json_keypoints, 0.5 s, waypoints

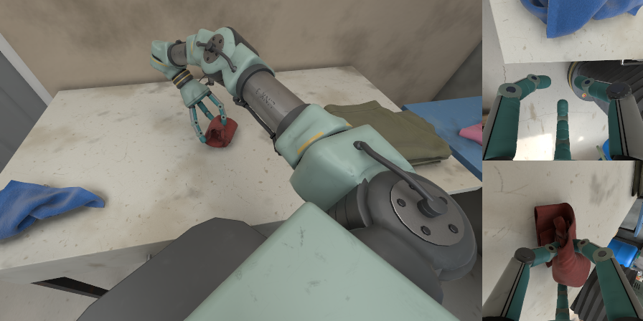R 518 -340 826, -64 -21 -74, -77 27 58, 55, tips 0 -9 146, 15 11 150, -70 40 147. L 491 297 897, 0 -26 -97, -1 -97 26, 39, tips 0 28 146, 24 -14 147, -24 -14 146. Base. Head -42 50. Camera 84 -51 1260, 47 -43 -77, -67 -74 0
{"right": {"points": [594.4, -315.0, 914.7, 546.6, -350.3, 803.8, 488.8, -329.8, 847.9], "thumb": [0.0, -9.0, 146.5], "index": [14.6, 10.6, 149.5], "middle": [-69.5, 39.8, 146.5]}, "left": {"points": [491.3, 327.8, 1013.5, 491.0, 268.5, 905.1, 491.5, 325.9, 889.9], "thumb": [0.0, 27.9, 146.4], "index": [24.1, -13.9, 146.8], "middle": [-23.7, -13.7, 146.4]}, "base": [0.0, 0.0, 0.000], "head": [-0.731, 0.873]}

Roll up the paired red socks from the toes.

{"right": {"points": [596.8, -314.1, 914.8, 545.9, -346.9, 806.8, 498.5, -330.6, 841.4], "thumb": [0.0, -4.9, 144.6], "index": [3.8, 1.8, 144.0], "middle": [-69.8, 39.8, 146.5]}, "left": {"points": [491.2, 327.6, 1013.5, 490.9, 268.2, 905.1, 491.5, 325.7, 889.9], "thumb": [0.0, 27.5, 146.6], "index": [24.5, -14.5, 146.6], "middle": [-23.8, -13.6, 146.3]}, "base": [0.0, 0.1, 0.000]}
